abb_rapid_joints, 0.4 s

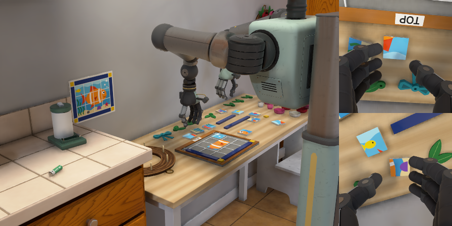R joints 100 33 -126 61 -66 21 39, 654 -362 825, 1 1 -100, 15 99 1, 39, tips 0 -29 145, 23 27 146, 0 27 146, -23 27 146. L joints 96 8 -114 83 -67 9 84, 546 17 798, 0 0 -100, -14 99 0, 39, tips 0 30 145, 23 -27 146, 0 -27 146, -23 -28 146. Torso joints 672. Base. Camera -686 1192 1410, 72 -62 -32, -66 -75 -3
T_ROB_R: MoveAbsJ [100.3,33.4,-125.7,61.3,-65.9,21.5,38.8], vmax, fine, tool0;
T_ROB_R: g_MoveTo 38.6;
T_ROB_R: Set_thumb [0.0,-29.0,144.8];
T_ROB_R: Set_index [23.0,27.3,146.5];
T_ROB_R: Set_middle [0.0,27.3,146.5];
T_ROB_R: Set_ring [-23.0,27.3,146.5];
T_ROB_L: MoveAbsJ [96.2,7.7,-114.4,82.7,-67.2,8.6,83.7], vmax, fine, tool0;
T_ROB_L: g_MoveTo 39.3;
T_ROB_L: Set_thumb [0.0,29.6,144.6];
T_ROB_L: Set_index [23.0,-27.1,146.4];
T_ROB_L: Set_middle [0.0,-27.4,146.3];
T_ROB_L: Set_ring [-23.0,-28.0,146.3];
Set_torso [672.0];
Set_base [0.0,0.0,0.0];

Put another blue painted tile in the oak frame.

T_ROB_R: MoveAbsJ [100.2,33.4,-125.7,61.3,-65.8,21.4,38.8], vmax, fine, tool0;
T_ROB_R: g_MoveTo 38.7;
T_ROB_R: Set_thumb [0.0,-29.5,145.4];
T_ROB_R: Set_index [23.0,27.9,146.3];
T_ROB_R: Set_middle [0.0,27.9,146.3];
T_ROB_R: Set_ring [-23.0,27.9,146.3];
T_ROB_L: MoveAbsJ [91.5,6.3,-117.1,78.8,-63.0,6.1,81.3], vmax, fine, tool0;
T_ROB_L: Set_thumb [0.0,29.9,144.8];
T_ROB_L: Set_index [23.0,-27.3,146.7];
T_ROB_L: Set_middle [0.0,-27.2,146.8];
T_ROB_L: Set_ring [-23.0,-27.3,146.2];
Set_torso [673.3];
Set_base [0.0,-0.1,0.0];
